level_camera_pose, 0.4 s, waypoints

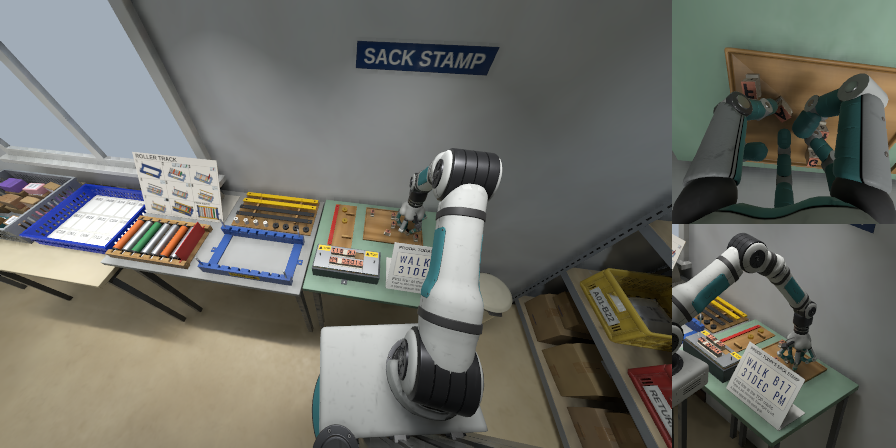R 324 805 625, 3 100 -5, -54 5 84, 28, tips 0 -27 147, 26 -9 109, 12 16 147, -11 16 146, -26 -8 108. Base. Camera 851, 0 78 62, 100 0 0
R581701406503600495446505584028t500500500i500500500m500500500r500500500l500500500 B500500500

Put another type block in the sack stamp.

R581704406503600495446505584028m500499500
